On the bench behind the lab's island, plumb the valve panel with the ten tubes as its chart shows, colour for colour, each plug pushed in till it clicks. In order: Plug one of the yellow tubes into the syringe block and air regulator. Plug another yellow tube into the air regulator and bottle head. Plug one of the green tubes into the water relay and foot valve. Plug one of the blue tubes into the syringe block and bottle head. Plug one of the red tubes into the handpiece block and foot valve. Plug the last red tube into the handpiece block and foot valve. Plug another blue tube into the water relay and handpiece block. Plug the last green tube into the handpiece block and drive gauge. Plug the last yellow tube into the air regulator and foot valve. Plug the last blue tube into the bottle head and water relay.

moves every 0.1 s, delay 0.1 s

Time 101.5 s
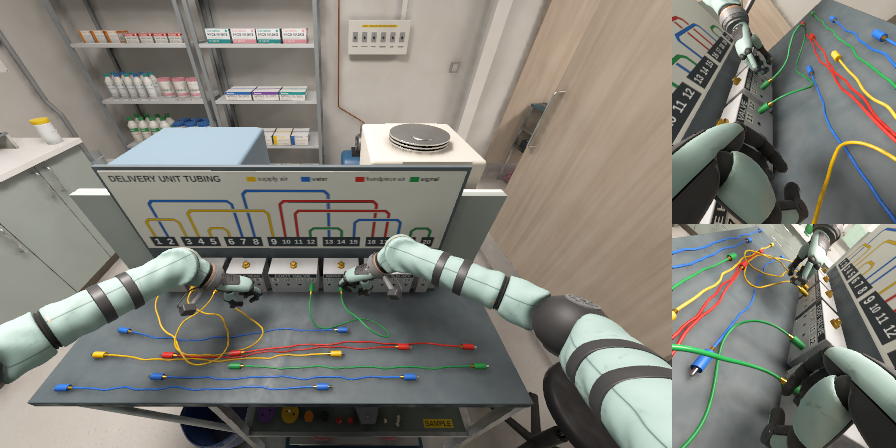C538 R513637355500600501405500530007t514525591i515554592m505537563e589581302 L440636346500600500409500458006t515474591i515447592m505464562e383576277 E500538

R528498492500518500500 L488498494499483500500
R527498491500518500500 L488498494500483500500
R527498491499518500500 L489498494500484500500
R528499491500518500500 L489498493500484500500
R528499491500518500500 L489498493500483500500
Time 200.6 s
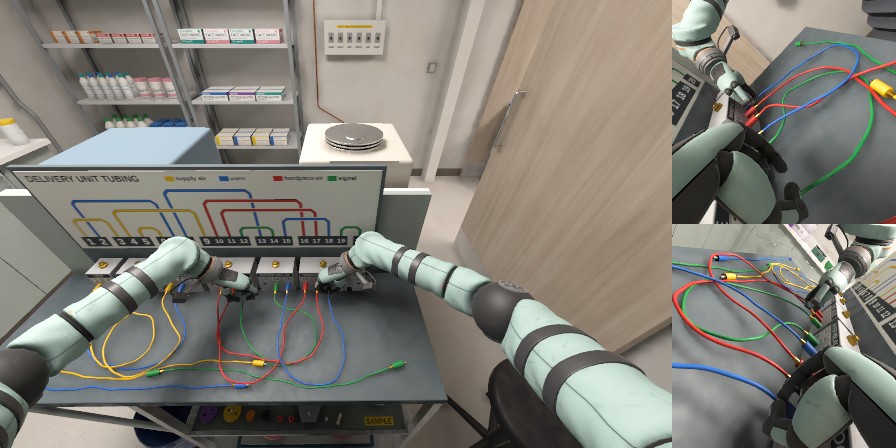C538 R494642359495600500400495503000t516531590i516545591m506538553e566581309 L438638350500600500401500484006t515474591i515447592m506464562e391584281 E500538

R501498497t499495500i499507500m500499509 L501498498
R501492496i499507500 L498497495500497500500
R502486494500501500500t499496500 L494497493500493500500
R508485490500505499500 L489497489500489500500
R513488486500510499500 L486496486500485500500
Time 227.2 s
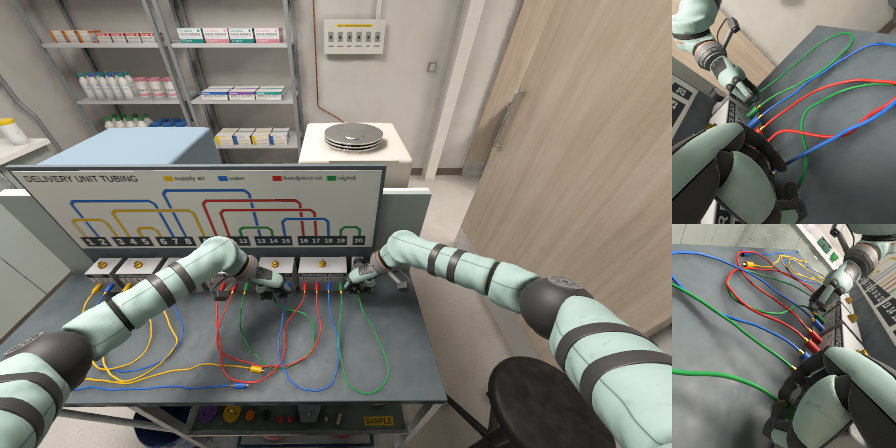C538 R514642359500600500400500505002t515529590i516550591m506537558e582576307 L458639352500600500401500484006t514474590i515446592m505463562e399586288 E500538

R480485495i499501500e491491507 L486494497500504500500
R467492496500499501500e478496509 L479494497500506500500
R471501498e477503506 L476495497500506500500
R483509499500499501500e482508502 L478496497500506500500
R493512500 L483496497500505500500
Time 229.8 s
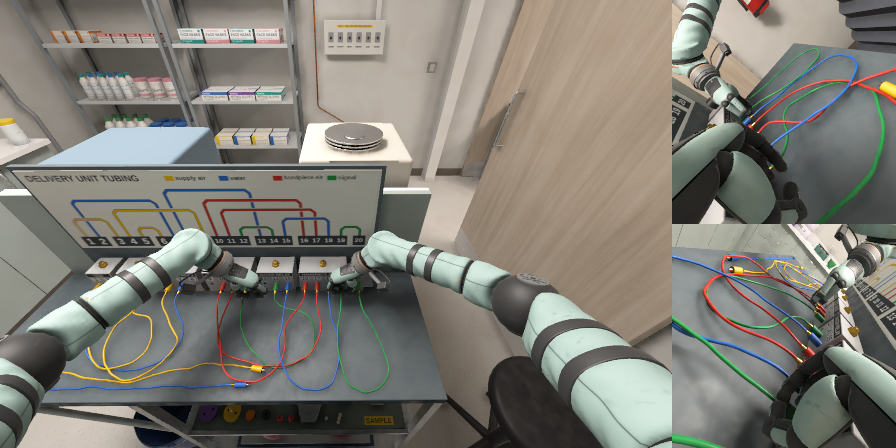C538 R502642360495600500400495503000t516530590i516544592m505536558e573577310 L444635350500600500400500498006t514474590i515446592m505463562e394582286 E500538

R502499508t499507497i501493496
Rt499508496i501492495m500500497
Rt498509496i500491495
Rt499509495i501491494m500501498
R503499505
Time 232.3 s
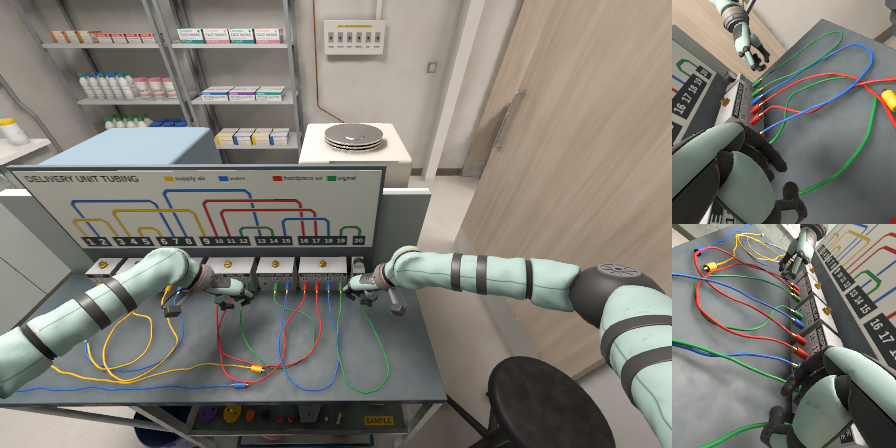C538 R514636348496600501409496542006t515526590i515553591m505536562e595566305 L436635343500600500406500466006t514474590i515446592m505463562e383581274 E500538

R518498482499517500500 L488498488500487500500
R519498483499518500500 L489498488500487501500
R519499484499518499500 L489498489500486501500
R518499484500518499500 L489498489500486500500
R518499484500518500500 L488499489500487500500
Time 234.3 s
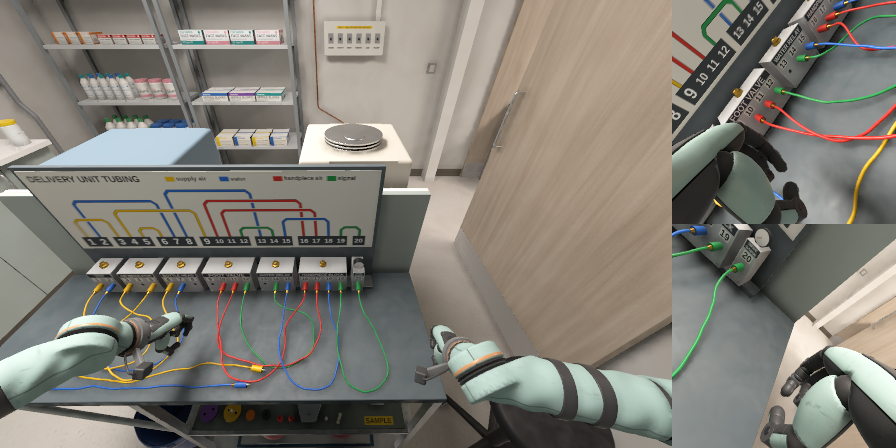C538 R554635316500600501516499599006t515526590i515553591m505536562e621581270 L411635321500600500476500403006t514474590i515446592m505463562e368569239 E500538

hold
hold
hold
B500502500
B500509500
R499498499500501500500 B500519500
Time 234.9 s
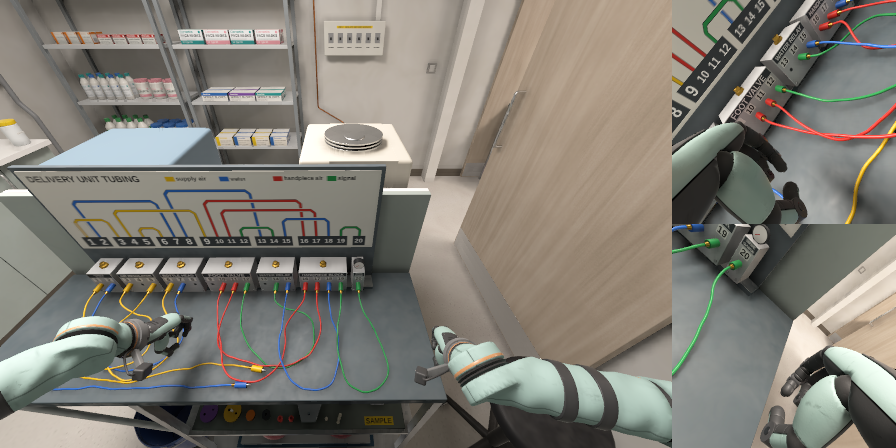C538 R554635315500600500517500599006t515526590i515553591m505536562e621582270 L410635321500600499477500403006t514474590i515446592m505463562e368570239 E500538

B500528500
R494497499 B500537500
B500545501
B500552501
B500558501
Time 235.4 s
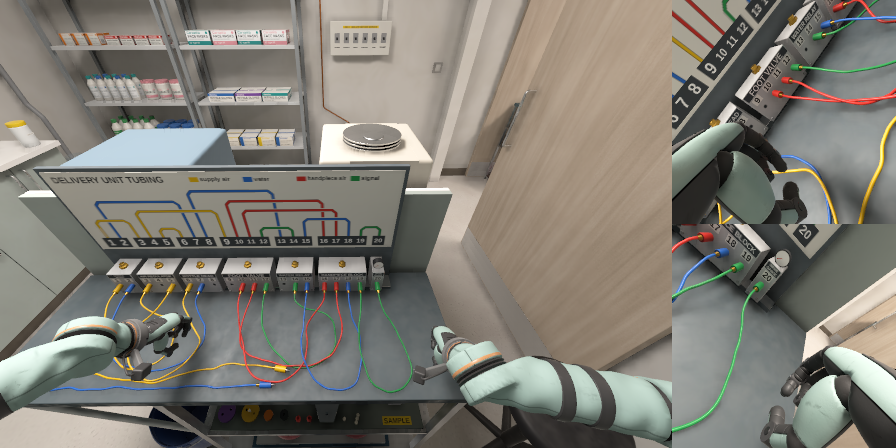C538 R553635315500600500518500598006t515526590i515553591m505536562e620582270 L410635321500600499477499403006t514474590i515446592m505463562e367569238 E500538

B499562501
B499565501
B500567500
B500567500
B500565501
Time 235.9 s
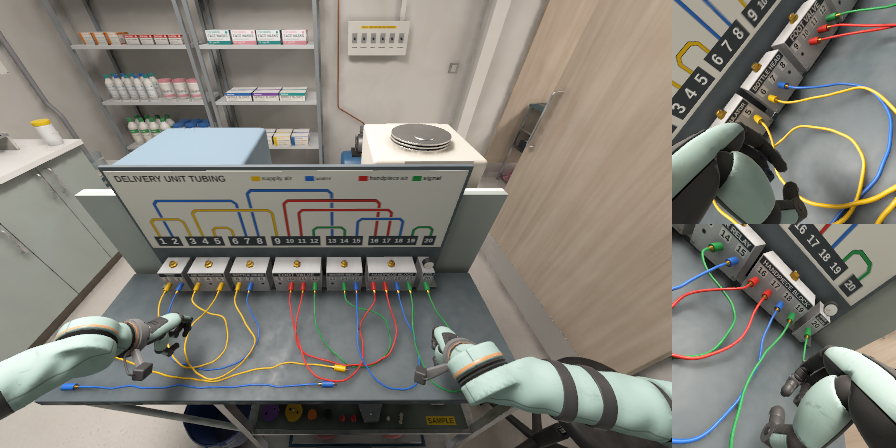C538 R554635315500600500518500598006t515526590i515553591m505536562e621582270 L410635321500600500477500403006t514474590i515446592m505463562e368570239 E500538

B500562501
B500558501
B500552501
B500545501
B500537500
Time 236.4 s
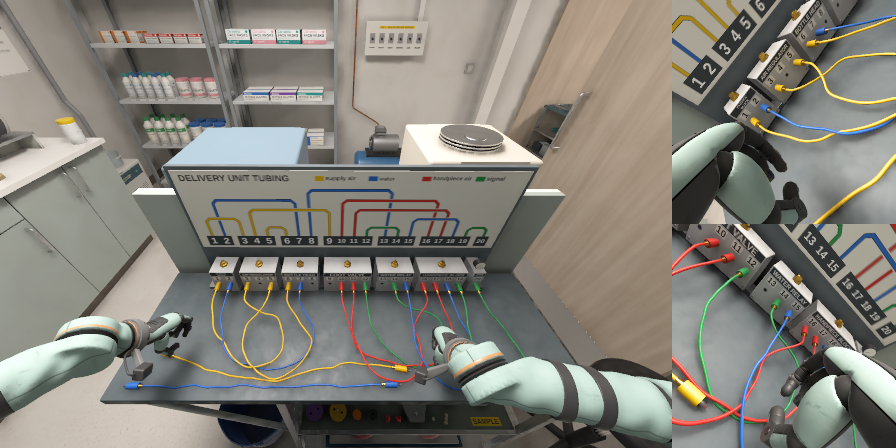C538 R554635315500600500518500598006t515526590i515553591m505536562e622582270 L411636321501600499477500403006t514474590i515446592m505463562e369570239 E500538

B500528500
B500519500
B500510500
hold
hold
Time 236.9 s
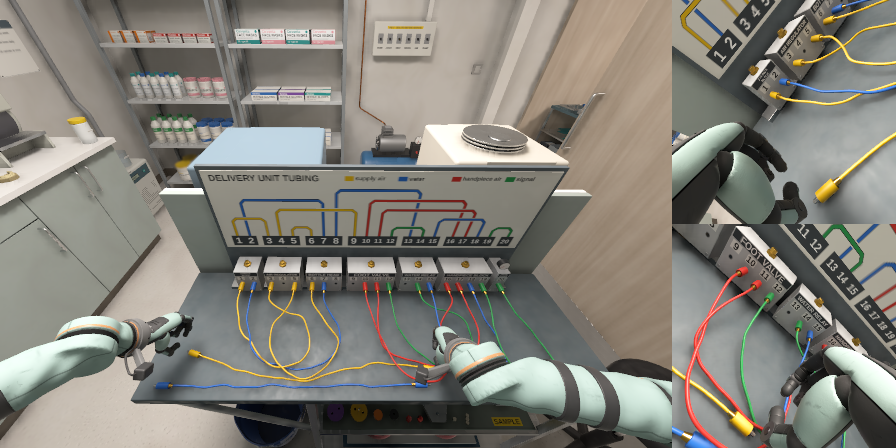C538 R555635315500600500518500598006t515526590i515553591m505536562e623581269 L412636321501600500477500403006t514474590i515446592m505463562e370570239 E500538

hold
hold
hold
R499502498500499500500 L498503499500502500500
R500506498 L499506499501503500500
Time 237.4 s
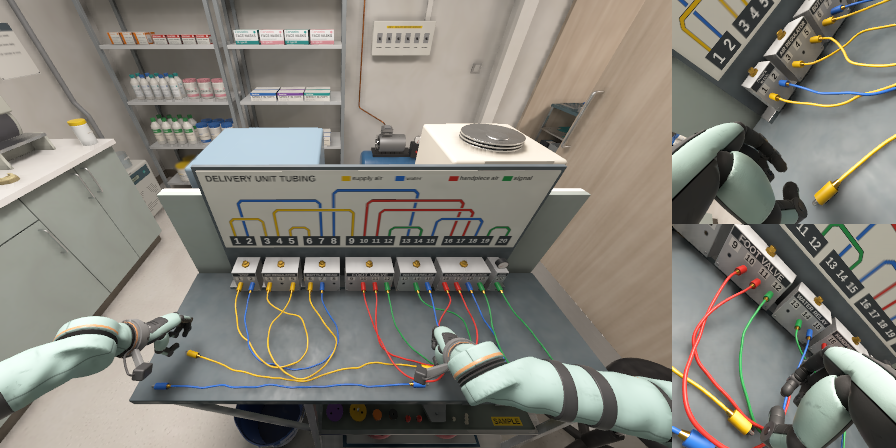C538 R554635315500600500518500598006t515526590i515553591m505536562e621582270 L410635321500600499477500403006t514474590i515446592m505463562e368570239 E500538

R501508498500499500500 L500507499501503500500
R502508498500498500500 L500506499500503500500
R501504498 L500503499500502500500
hold
hold
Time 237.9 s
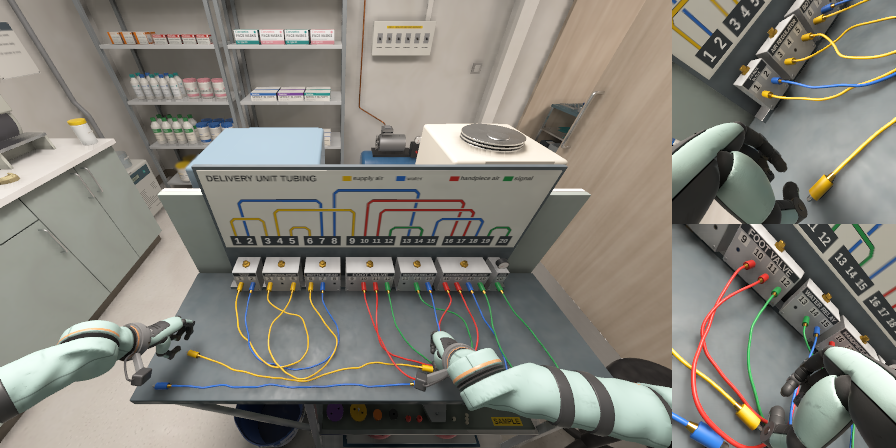C538 R554639315500600500515500599006t515526590i515553591m505536562e621583268 L410639321500600500472500404006t514474590i515446592m505463562e368571239 E500538

hold
L504504498
R501499499 L508509497
L512514496
L513518496500499500500
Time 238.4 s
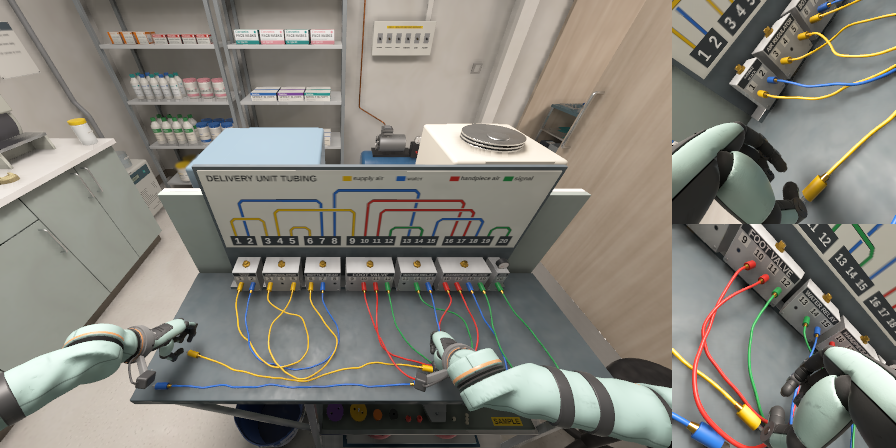C538 R554639315500600500515500599006t515526590i515553591m505536562e621583268 L412642321500600500472500404006t514474590i515446592m505463562e369574239 E500538

L510518497
L505517498
L502514499
L501510499
L501504499
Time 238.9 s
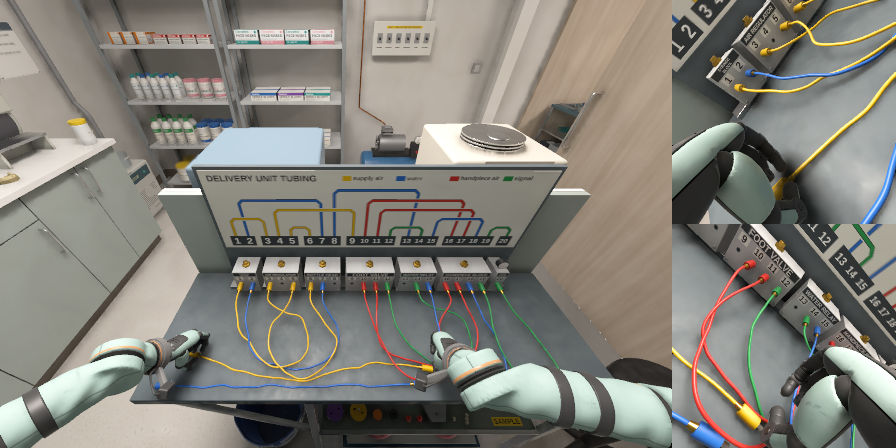C538 R554639315500600500515500599006t515526590i515553591m505536562e621583268 L416652320500600500473500404006t514474590i515446592m505463562e374583238 E500538

L500500499
hold
Li500501500
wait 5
L500499500t500496500i500505500
hold
L500498499
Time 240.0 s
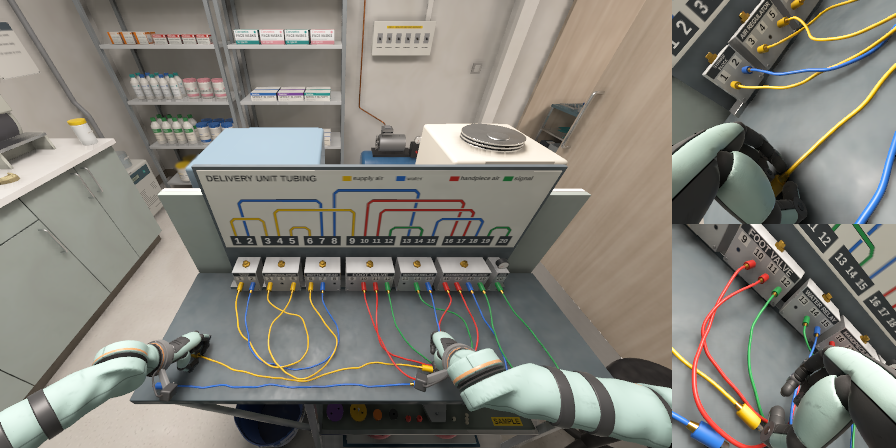C538 R554639315500600500515500599006t515526590i515553591m505536562e621583268 L416654320501600500473500404005t514473591i515448592m505463562e374584238 E500538

Lt500497500i500505500
Li500505500
Lt500497500i501505500
Lt500500499i500501499
Lt501495497i501505497m500500498
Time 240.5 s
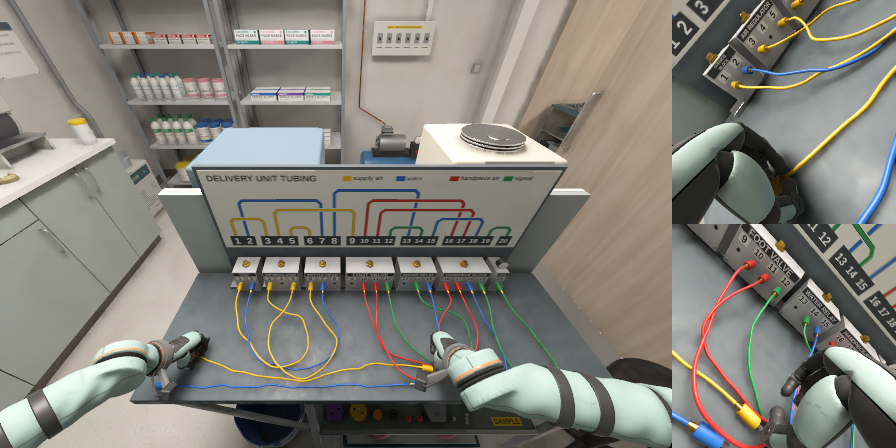C538 R554639315500600500515500599006t515526590i515553591m505536562e621583268 L416653320501600500473500404000t514470591i515454592m505463562e374584238 E500538

Lt501494496i501506496m500500497
Lt501494497
Lm500500497
hold
Lm500500497
hold
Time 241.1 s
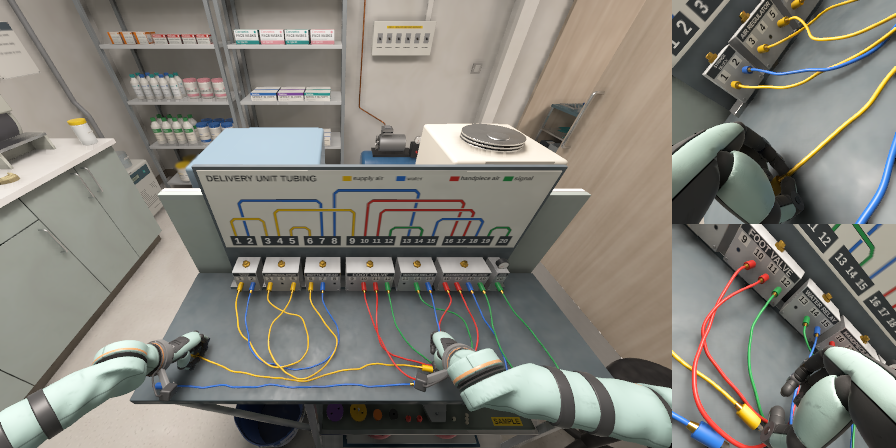C538 R554639315500600500515500599006t515526590i515553591m505536562e621583268 L416653320501600500473500404000t515469590i516455591m505463558e374584238 E500538

R497497499 L499494499
R491495500500499500500 L498485499m500500498
R481494501500497500500 L491479500500498500500
R471492501500495500500 L478478501500495500500
R464493501500494500500e475519519 L467481500500494500500m500500498
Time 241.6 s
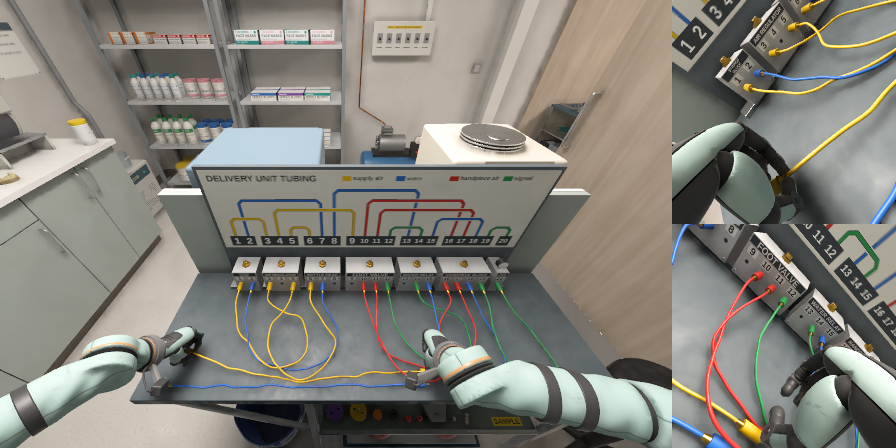C538 R548637315500600500512500599006t515526590i515553591m505536562e618586271 L412647320500600500475500403000t515469590i516455591m505463555e372580238 E500538

R460496502501494500500e470520521 L461483501500493500500
R459500501500494500500e468519519 L460484501500492500500
R462503501500494500500e469517516 L460484501500492501500
R469504501500495501500e474513511 L465486500500493501500
R479505500500497501500e482509507 L474489500500495500500
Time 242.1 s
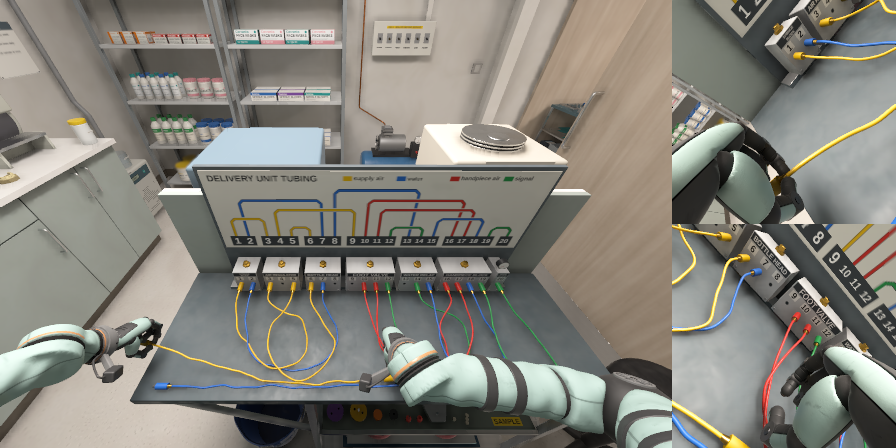C538 R526638316501600500501500600006t515526590i515553591m505536562e602596281 L391639320500600500489500401000t515469590i516455591m505463553e367564235 E500538

R489503500e490504504 L484492500501497500500
R497500499 L494496499
R500499499500499500500 L499498499500499501500
R501499499 L501498499
hold
